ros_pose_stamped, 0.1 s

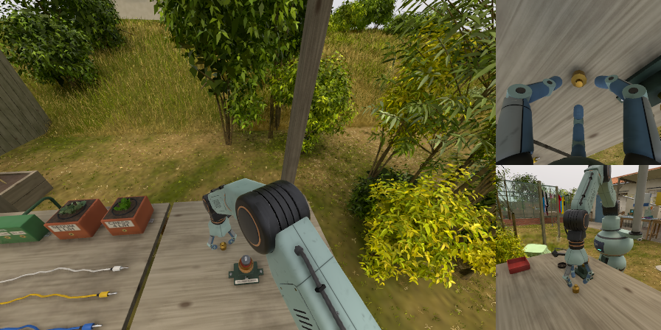R 454 385 863, -1 0 -100, -90 -44 0, 58, tips 0 -37 146, 32 18 147, -32 19 147. Base. Camera 57 220 1576, 80 10 -59, 12 -99 0
pose: {position: {x: 0.4538, y: 0.3854, z: 0.8629}, orientation: {x: 0.849, y: -0.528, z: -0.002, w: 0.001}}
gripper: {position: 0.0578}
thumb: {thumb_x: 0.0000, thumb_y: -0.0368, thumb_z: 0.1465}
index: {index_x: 0.0322, index_y: 0.0183, index_z: 0.1467}
middle: {middle_x: -0.0318, middle_y: 0.0187, middle_z: 0.1467}
base: {forward: 0.0000, left: 0.0000, turn_left: 0.000}

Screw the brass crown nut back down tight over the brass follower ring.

pose: {position: {x: 0.4539, y: 0.3854, z: 0.8619}, orientation: {x: 0.849, y: -0.528, z: -0.002, w: 0.001}}
gripper: {position: 0.0512}
thumb: {thumb_x: 0.0000, thumb_y: -0.0318, thumb_z: 0.1465}
index: {index_x: 0.0272, index_y: 0.0163, index_z: 0.1467}
middle: {middle_x: -0.0278, middle_y: 0.0157, middle_z: 0.1467}
base: {forward: 0.0001, left: 0.0000, turn_left: 0.000}
